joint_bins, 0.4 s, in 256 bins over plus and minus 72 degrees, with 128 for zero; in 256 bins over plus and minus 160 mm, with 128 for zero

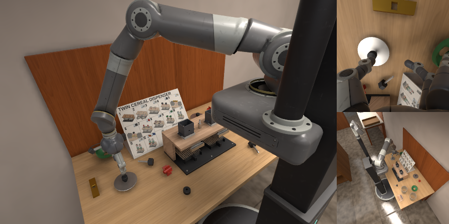R joints -44 68 3 83 -18 33 45, 481 434 73, 3 0 -100, 100 2 3, 78, tips 0 -60 176, 30 124 157, 0 42 172, -30 125 157. Torso joints 920. Base. Camera -198 524 678, 76 -44 -48, -54 -84 -8

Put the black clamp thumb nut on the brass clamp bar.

128 128 128 128 128 128 128 88 128 139 121 128 128 128 128 122 123 128 128 128 128 128 128 128
